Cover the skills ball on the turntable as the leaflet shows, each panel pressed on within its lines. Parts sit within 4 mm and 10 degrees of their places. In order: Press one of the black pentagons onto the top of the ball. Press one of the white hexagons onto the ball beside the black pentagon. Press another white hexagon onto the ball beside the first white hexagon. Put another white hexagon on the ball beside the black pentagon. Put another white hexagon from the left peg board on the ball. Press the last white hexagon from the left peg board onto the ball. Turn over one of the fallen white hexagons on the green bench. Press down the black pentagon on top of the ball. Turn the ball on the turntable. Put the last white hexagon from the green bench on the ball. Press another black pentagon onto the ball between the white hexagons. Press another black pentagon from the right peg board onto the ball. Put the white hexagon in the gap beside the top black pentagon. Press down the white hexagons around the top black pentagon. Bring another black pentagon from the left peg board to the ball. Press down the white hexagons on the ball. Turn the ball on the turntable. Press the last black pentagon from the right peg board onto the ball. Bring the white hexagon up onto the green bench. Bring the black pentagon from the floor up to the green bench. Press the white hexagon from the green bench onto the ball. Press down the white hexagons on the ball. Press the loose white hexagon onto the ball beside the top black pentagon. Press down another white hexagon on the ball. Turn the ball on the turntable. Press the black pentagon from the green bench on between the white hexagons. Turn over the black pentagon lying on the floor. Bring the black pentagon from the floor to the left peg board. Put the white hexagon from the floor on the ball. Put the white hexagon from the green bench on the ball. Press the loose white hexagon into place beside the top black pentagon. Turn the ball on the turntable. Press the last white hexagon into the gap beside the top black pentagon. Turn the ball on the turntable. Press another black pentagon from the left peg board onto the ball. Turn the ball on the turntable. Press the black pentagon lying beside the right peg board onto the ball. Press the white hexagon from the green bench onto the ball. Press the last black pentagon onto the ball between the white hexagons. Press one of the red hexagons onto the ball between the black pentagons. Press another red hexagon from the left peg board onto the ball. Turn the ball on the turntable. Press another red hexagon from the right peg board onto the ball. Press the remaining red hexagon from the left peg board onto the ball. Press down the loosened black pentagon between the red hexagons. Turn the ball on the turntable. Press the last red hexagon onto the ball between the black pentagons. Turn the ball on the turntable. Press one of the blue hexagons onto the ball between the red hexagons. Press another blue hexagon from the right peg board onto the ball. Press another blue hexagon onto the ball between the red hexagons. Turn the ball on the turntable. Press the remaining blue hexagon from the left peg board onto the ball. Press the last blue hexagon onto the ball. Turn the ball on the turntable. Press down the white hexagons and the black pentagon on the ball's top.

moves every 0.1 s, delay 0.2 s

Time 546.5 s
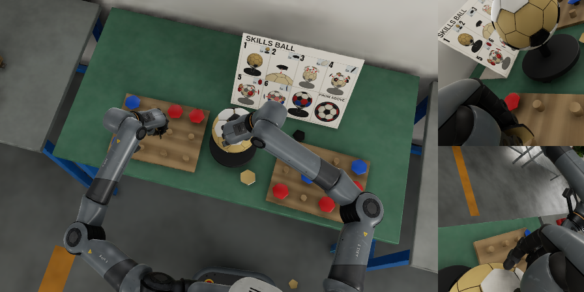C571 R516830368502596529405510472022t517520624i526573625m506544575r487540567e600798304 L452855383500600500416500446000t517460623i524446625m506444625r486458556e408819287

hold
hold
hold
R500500499
R499500499
R499500499
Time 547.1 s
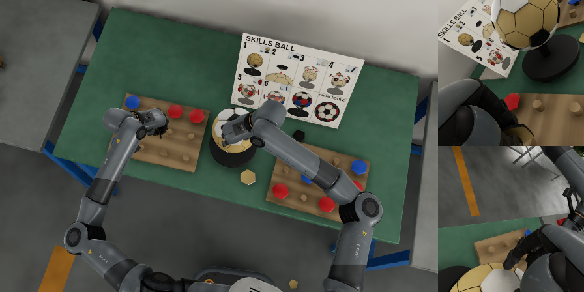C571 R516830368502596529405511472023t517519624i526573625m506544575r487540567e599798304 L452855383500600500416500446000t517460623i524446625m506444625r486458556e408819287

R498500499t500501500
hold
hold
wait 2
R499500499
Rt500502500
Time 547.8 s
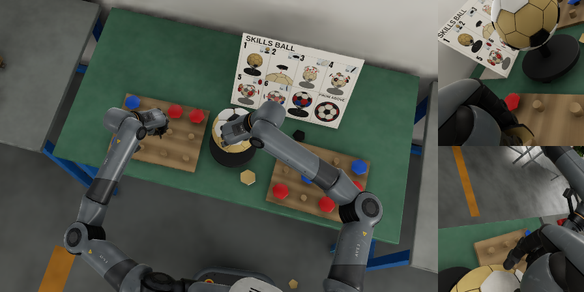C571 R515830368502596529405511472024t517519624i526573625m506544575r487540567e599798304 L453855383500600500416500446000t517460623i524446625m506444625r486458556e408819287

hold
Rt501503500
hold
Rt501504500
R501500501t501504499
R503499501
R503497500t501504499
R503495499
R503493498t500499500
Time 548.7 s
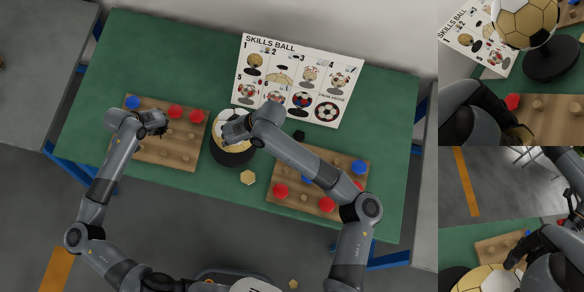C571 R516830368502596529405511472021t517521623i526573625m506544575r487540567e600798304 L452855383500600500416500446000t517460623i524446625m506444625r486458556e408819287

R503492496
R502490496t499497501
R501487495
R501481491499501500500
R502479486499503501500t500498500i500502500e509489497
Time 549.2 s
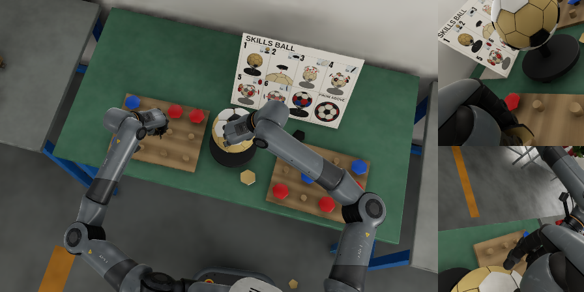C571 R517825366502596529405510472022t517520623i526573625m506544575r487540567e601796303 L452855383500600500416500446000t517460623i524446625m506444625r486458556e408819287

R506491478499506502500t500492500i501507500
R510509471498509502500t500491500i501509500
R513531474497509502500
R512548481497508502500 Lt501491497
R510556487498507502500
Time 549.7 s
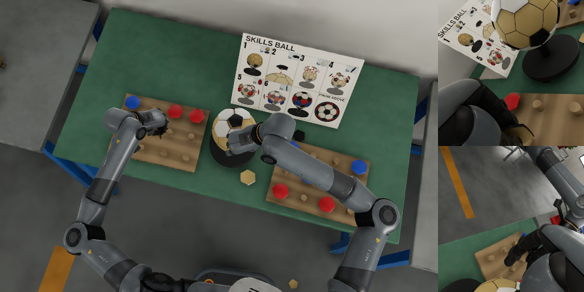C571 R520823355502596527402507482033t517512624i527581625m506544575r487540567e609795299 L452855383500600500416500446000t517460623i524446625m506444625r486458556e408819287

R509558490498506502500
R509558493498505502500e511523485
R508557495499505501500
R506552498499505501500
R504546500499504501500
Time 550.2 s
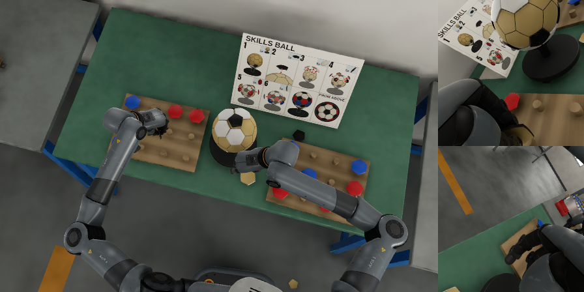C571 R526854349502597523400503494036t517510624i527582625m506544575r487540567e619809290 L452855383500600500416500446000t517460623i524446625m506444625r486458556e408819287

R503538502499503501500
R502530503500502501500
R501520503
R501513501500501500500
R500506501
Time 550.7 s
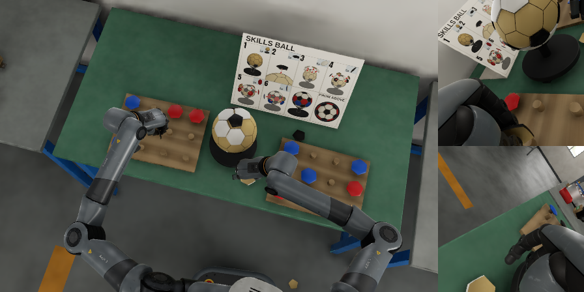C571 R528875349502598521400502500036t517510624i527582625m506544575r487540567e619820286 L452855383500600500416500446000t517460623i524446625m506444625r486458556e408819287

hold
R500500500
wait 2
Rt500497500i500504500m500500504
Rt500490501i501511501m500505522
Rt500483500i502517500m500529543
Rt500481498i502516499m500552543
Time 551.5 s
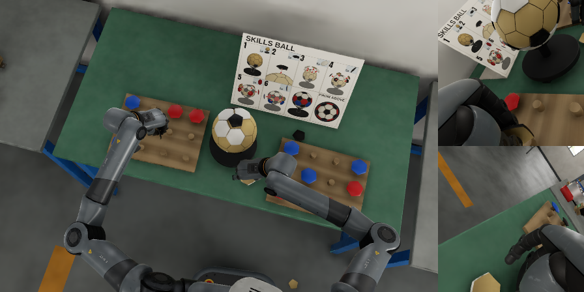C571 R528878350502598521400502501037t517510624i527583625m506543576r487540567e618821285 L452855383500600500416500446000t517460623i524446625m506444625r486458556e408819287

Rt501486497i501511498m500553526
Ri501507498m500538507
Rm500519500
Rt500499500
Rt500502501i500497501m500496500
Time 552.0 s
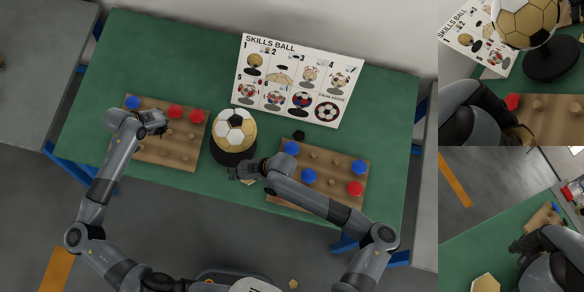C571 R528878350502598521400502501096t517488622i529604624m506599625r487540567e618821285 L452855383500600500416500446000t517460623i524446625m506444625r486458556e408819287

Rt500508502i499491501m500488500
Rt500512502i499489501m500488500
Rt500510501i499489500m500488500
Rt500511500i499489500m500488500
Rt499510500i499489500m500490500
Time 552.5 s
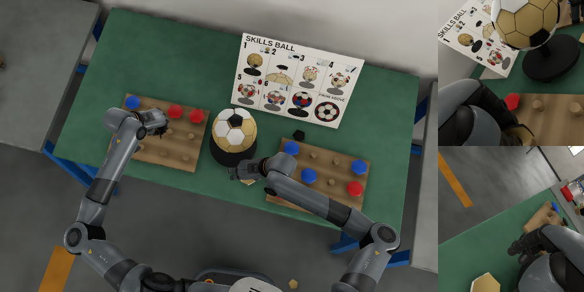C571 R528878350502598521400502501086t517494624i528597625m506596625r487540567e618821285 L452855383500600500416500446000t517460623i524446625m506444625r486458556e408819287

Rt499510500i500495500m500495500
Rt500504500i500496500m500498500
Rt500503500
Rt500502500i500497500m500497500
Rt500501500i500499500m500499500
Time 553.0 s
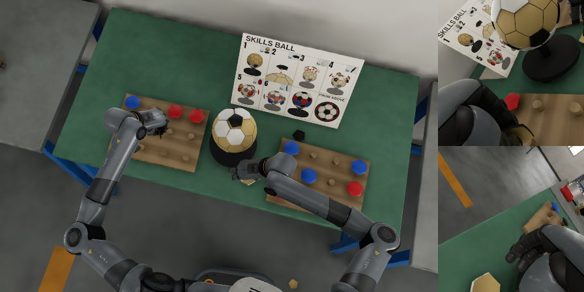C571 R528878350502598521400502501059t517509624i527584625m506584625r487540567e618821285 L452855383500600500416500446000t517460623i524446625m506444625r486458556e408819287

Rt500503500i500498500m500498500
Rt500500499i500501500m500501500
hold
Rt500499500
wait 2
R500503500499499500500
R499506500
R499509501498499501500
R499511501496498501500
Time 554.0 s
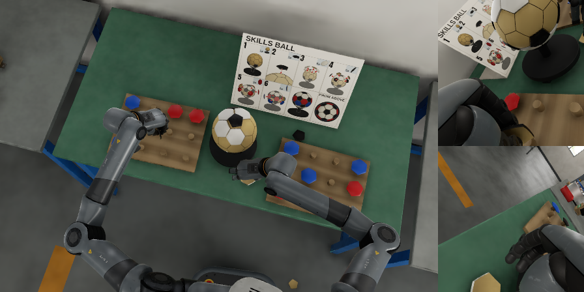C571 R528878350502598520400502500057t517510624i527584625m506583625r487540567e618821285 L452855383500600500416500446000t517460623i524446625m506444625r486458556e408819287

R499511500496498501500
R498510500497498500500
R499509501498499500500
R499508501498499501500
R499507500498499501500
